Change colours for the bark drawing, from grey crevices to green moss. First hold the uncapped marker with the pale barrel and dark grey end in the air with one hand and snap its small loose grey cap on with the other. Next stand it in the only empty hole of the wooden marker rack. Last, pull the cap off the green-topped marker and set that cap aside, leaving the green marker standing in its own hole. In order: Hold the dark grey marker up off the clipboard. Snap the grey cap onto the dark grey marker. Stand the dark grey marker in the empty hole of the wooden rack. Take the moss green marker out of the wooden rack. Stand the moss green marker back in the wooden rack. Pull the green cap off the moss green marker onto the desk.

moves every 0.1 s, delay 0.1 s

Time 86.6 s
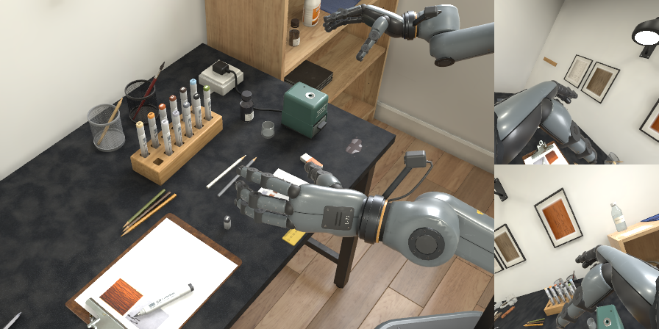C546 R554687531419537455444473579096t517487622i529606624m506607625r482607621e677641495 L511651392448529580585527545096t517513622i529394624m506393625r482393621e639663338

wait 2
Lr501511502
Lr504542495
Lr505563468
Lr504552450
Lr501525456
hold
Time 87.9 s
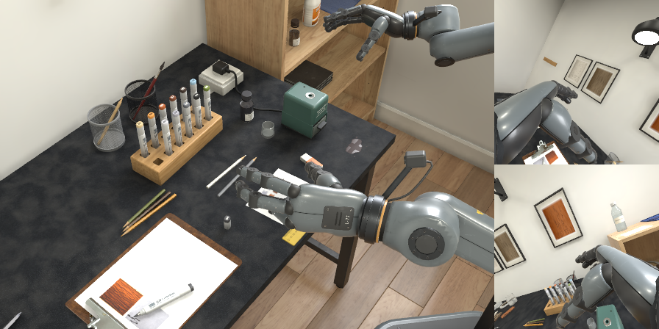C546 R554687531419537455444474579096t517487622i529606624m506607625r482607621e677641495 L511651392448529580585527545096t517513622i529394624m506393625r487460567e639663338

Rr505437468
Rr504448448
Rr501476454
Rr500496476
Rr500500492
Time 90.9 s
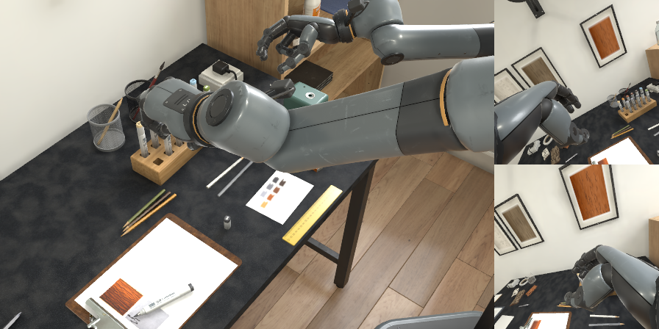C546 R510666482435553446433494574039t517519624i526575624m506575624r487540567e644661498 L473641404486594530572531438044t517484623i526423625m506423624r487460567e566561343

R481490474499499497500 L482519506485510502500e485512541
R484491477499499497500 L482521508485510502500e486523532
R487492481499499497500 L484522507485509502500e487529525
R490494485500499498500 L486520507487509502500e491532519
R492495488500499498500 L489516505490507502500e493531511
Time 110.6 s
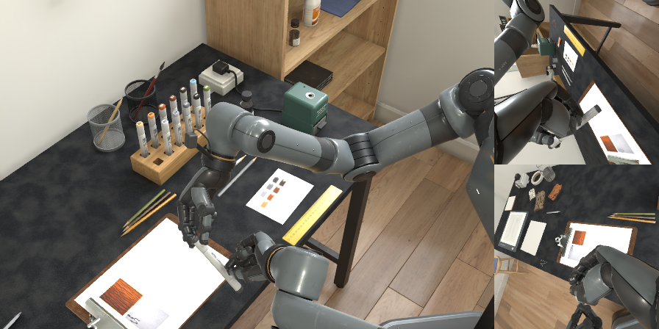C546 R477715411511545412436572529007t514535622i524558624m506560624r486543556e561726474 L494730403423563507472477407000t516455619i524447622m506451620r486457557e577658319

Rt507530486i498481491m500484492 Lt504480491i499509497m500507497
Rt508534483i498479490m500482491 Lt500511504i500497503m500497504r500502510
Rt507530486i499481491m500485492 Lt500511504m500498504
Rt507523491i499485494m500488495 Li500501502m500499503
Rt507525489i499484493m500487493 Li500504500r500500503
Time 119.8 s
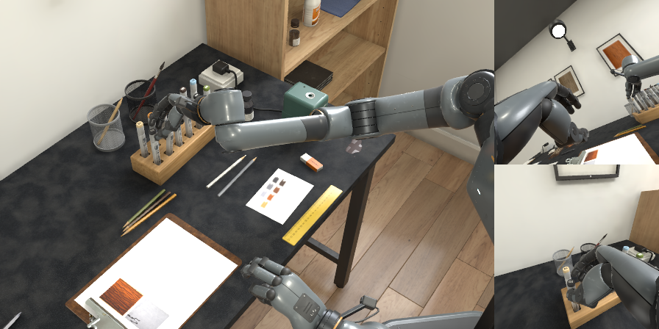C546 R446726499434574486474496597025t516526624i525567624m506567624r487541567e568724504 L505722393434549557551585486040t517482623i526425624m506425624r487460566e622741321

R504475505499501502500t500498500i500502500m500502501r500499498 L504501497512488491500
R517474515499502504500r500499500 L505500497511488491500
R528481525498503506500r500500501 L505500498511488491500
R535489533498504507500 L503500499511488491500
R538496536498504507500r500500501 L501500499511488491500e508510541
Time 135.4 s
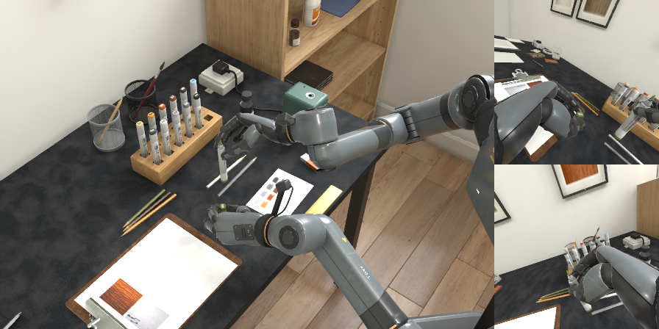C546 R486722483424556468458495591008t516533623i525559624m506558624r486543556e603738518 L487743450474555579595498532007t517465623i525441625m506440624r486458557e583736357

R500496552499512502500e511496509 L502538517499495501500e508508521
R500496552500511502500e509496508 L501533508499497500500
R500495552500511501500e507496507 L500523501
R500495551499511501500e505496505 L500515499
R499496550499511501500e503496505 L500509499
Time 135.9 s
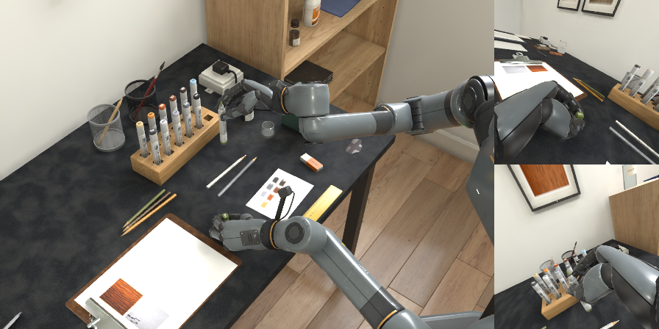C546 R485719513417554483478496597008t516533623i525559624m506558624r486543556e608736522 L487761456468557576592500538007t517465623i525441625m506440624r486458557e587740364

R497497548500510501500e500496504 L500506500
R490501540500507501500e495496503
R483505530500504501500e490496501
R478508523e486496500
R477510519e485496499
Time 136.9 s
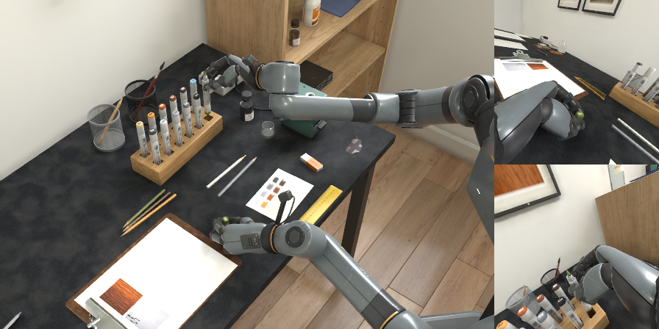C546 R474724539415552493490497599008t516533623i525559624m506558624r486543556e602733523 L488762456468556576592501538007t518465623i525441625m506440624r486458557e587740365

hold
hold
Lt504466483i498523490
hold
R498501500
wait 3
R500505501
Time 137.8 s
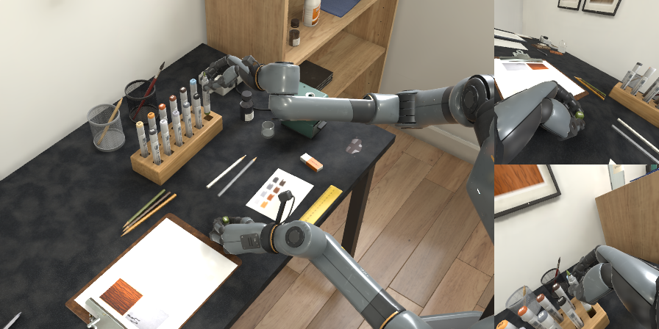C546 R474724539415552494490497599008t516533623i525559624m506558624r486543556e602733523 L488762456468556576592501538007t517465623i525441625m506440624r486458557e587740365

R501509502
R501511502
R500511501
R500510500
R500507500
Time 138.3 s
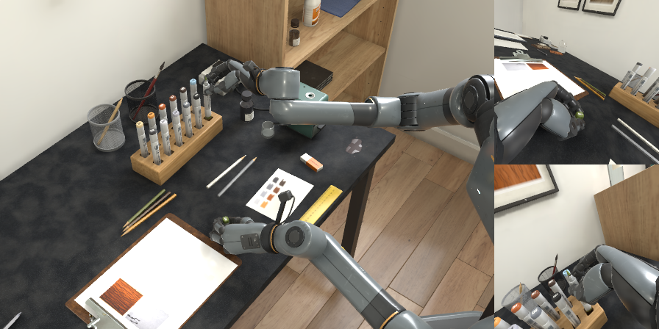C546 R474729539415552493490497599008t516533623i525559624m506558624r486543556e603735522 L488762456468556576592501538007t517465623i525441625m506440624r486458557e587740365

R499504500
hold
hold
hold
R500505500 L500503500t502482494i499512496m500510496
R500509500 L500502500t500501500i500501500m500501500
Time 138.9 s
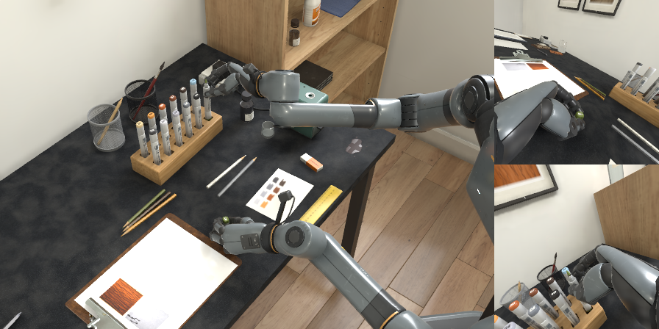C546 R474730539415552494490497599008t516533623i525559624m506558624r486543556e604735522 L488762456468556576592501538008t517465623i525441625m506440624r486458557e587740365

R499514500e503501500 L499501500i500499500m500499500
R499517501 Lt500501500i500498500m500498500
R500515501 L500501500500500500500t500501500i500498500m500498500
R501511500t503530487i499487495m500484491 L500501499i500497500m500497500
R501506500t501511497i500496499m500494498 Lt500508500i501492500m500490500r500501504
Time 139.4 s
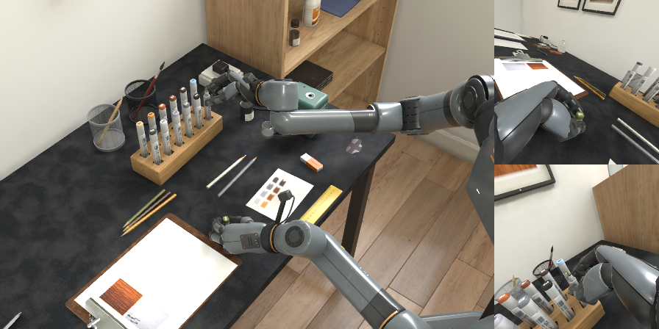C546 R474737539415552493490497599008t516533623i525559624m506558624r486543556e605736521 L488762456468556576592501538013t517468623i525438625m506438624r486458557e587740365

R500502500t500499500i500501500m500501500 Lt500511500i501490500m500486500r500501505
Rt500499500i500501500m500501500 Lm500485500r500501505
Rt499499500i500502500m500502500 Lt500505500m500489500r500501505
Rt500499500i500502500m500502500 Lm500493500r500501505
Rt500494499i501506500m500506500r500499502 Lm500496501
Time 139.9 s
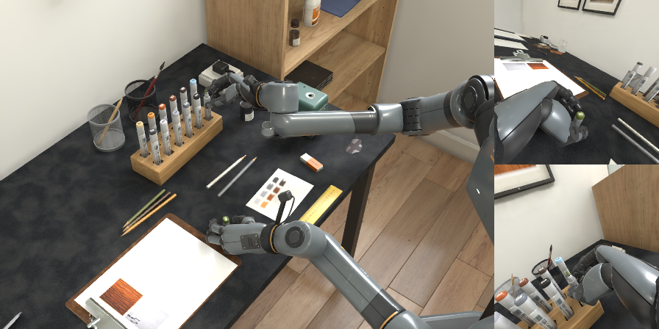C546 R474738540415552494490497599014t516530624i525562624m506561624r486543556e605737520 L488762456468556576592501538036t517478623i526428625m506423624r487459563e587740364

Rt500493499i501508500m500507500r500499505 Lm500498501
Rt500495500i501506500r500499505 Lm500500501r500500501
Rt500499500i500502500r500499505 Lm500501501
Rr500499505 Lm500502501
Rr500499504 Lm500503501
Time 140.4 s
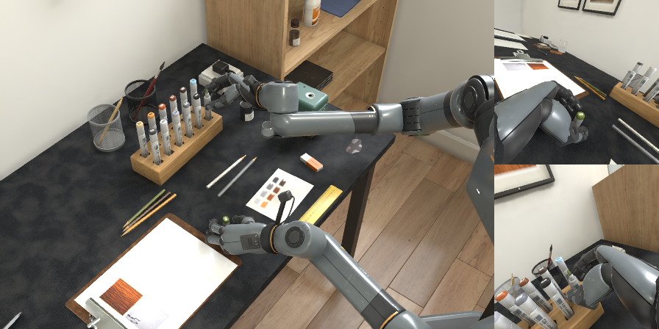C546 R474738539415552493490497599027t516525623i526569624m506568624r487541562e605737520 L488762456468556576592501538037t517479623i526428625m506422624r487460566e587740364

Rr500499503 L500501501m500504500
Lm500504500
R500500500 Lm500504500
Rr500500501 Lm500504500
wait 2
R501500500 Lm500502499
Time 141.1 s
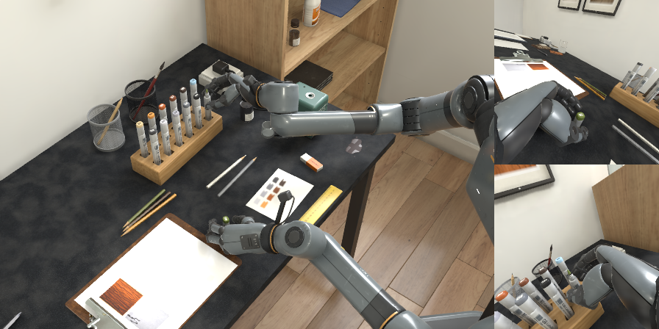C546 R474738539415552494490497599026t516525623i525568624m506568624r487540567e605737520 L487762456468556576592501538035t517479623i526428625m506427625r487460567e587740364

hold
R500500500
hold
Lm500501500
R502499500 L501499499
R506497501 L502495497
R511494501t500494500i501506500m500507500 L503489494t500503500i500497499m500497500
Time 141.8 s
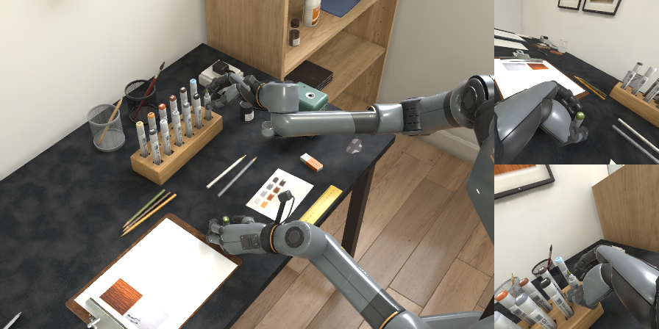C546 R475738539415552493490497599026t516525623i525568624m506568624r487540567e606737520 L488762456468556576592501538034t517479623i526428625m506428624r487460567e587740364

R516489500t500493500i501507500 L504484490
R519482501 L505478487e496496481
R518473501e512492511 L506472485i500499500e494493477
R518465501e509490513 L507467483e495493477
R519461501e507490512 L508463481e496493477
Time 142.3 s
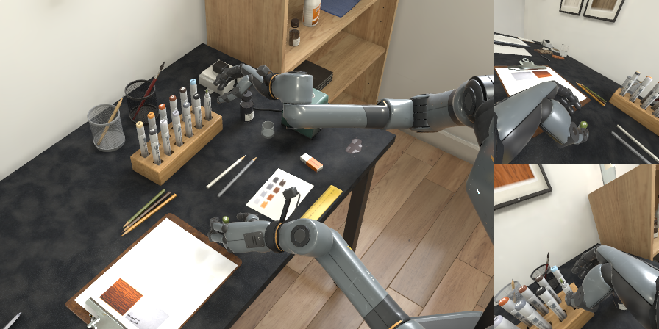C546 R484728540415552494490497599040t516519623i526575624m506575624r487540567e613734525 L490750449468556576592501538040t517482623i526425624m506425624r487460567e586738354

R518462501e505490510 L508463481e496492479
R515466501e503491508 L507468484e497492483
R512474501e502493506 L505476488
R508484501 L503485492
R504492500 L502491496
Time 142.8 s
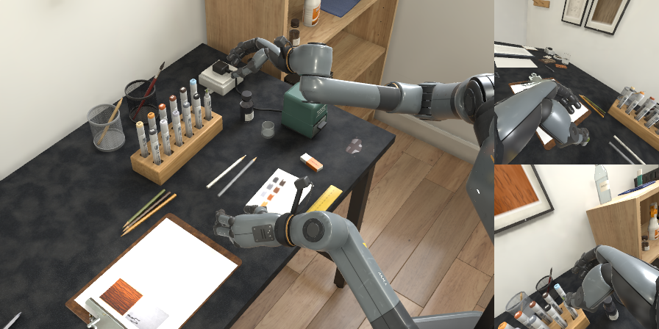C546 R493711541415552493490497599040t516519623i526575624m506575624r487540567e615731529 L494734441468556576592501538040t517482623i526425624m506425624r487460567e584735345

R501497500
hold
hold
hold
L500500500
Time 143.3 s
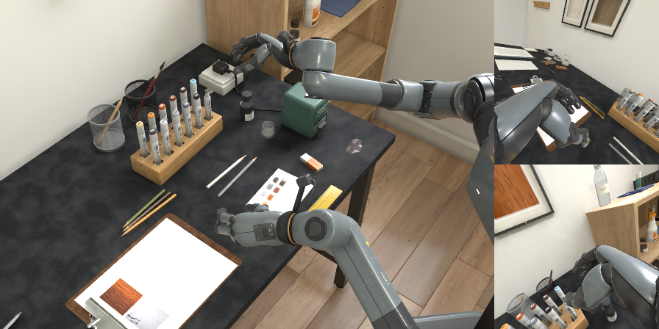C546 R493710541415552494490497599040t516519623i526575624m506575624r487540567e615730529 L494732440468556576592501538040t517482623i526425624m506425624r487460567e584734345

hold
hold
hold
hold
hold
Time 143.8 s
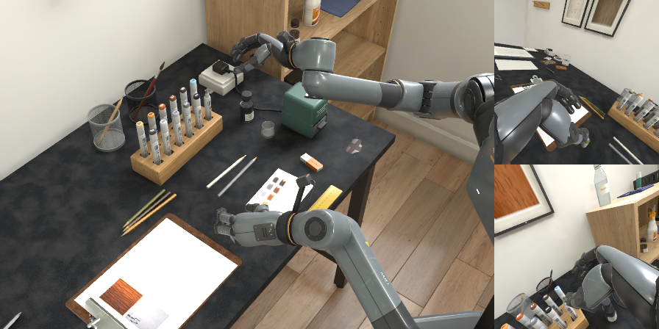C546 R493710541415552494490497599040t516519623i526575624m506575624r487540567e615730529 L494732440468556576592501538040t517482623i526425624m506425624r487460567e584734345

hold
hold
hold
R500499500
done
